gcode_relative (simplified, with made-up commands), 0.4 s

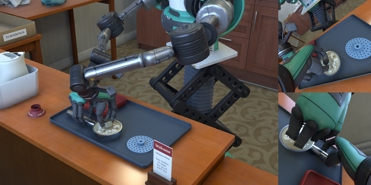R 525 159 25, 2 0 -100, 85 53 2, 19, tips 17 31 123, 25 65 124, 11 65 124, -10 42 56, -22 42 51. L 473 249 58, 1 1 -100, 78 63 1, 23, tips 13 -27 124, 24 -65 125, 6 -64 124, -10 -40 61, -21 -40 55. Base. Camera 725 1193 680, -32 -82 -47, -93 37 -1

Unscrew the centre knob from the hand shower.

T1 G91 G1 X0.0 Y0.0 Z0.0 A0.0 B0.0 C0.0 S4.4
T2 G91 G1 X0.3 Y1.1 Z-0.7 A-0.3 B0.0 C45.7 S7.6
T2 M100 (thumb) 1.5 -0.5 -0.6
T2 M100 (ring) 0.1 -0.4 -2.4
T2 M100 (little) -0.6 0.2 -1.6
